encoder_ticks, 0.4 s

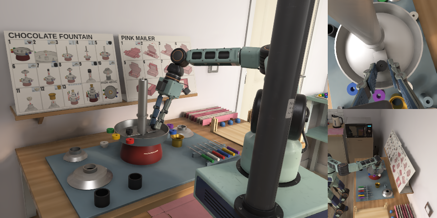R joints 48 75 84 91 -54 73 -64, 553 72 983, -7 38 -92, 98 18 0, 29. Torso joints 403. Base. Camera -390 497 1358, 86 -42 -29, -42 -90 5
2599,2897,3002,3082,1431,2877,1323,29,403,0,0,2048

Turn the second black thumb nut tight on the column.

2588,2897,3010,3100,1424,2869,1354,29,402,0,0,2048
